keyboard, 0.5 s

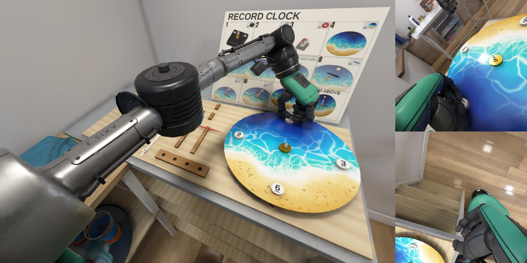R 409 253 -7, -61 40 69, 28 92 -29, 14, tips 15 32 125, 21 62 126, 4 62 126, -12 61 122, -28 64 109. L 247 337 356, 1 100 0, -67 1 74, 0, tips 17 -36 105, 19 -57 106, 7 -44 74, -10 -40 66, -22 -40 59. Base. Head 23 32. Camera 370, -7 71 70, 100 10 0

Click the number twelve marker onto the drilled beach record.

L> r5 thumb 0 -6 -3 index 1 6 -4 middle 0 0 -4 ring 0 0 -4 little 1 0 -3
